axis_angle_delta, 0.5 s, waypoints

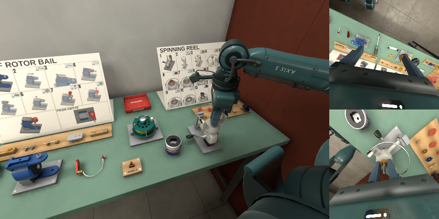R 329 -354 128, 0 0 -100, 76 -65 0, 20. L 379 365 354, 0 0 -100, 0 100 0, 110. Base. Head -29 38. Camera 105 -42 442, 69 -38 -62, -48 -88 0

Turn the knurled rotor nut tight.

right position: 0.0 0.0 0.0; rotation: 0.00 -0.01 -1.00 65.7; gripper: 1.2
left position: 0.0 0.0 0.0
base: 0.0 0.0 0.0
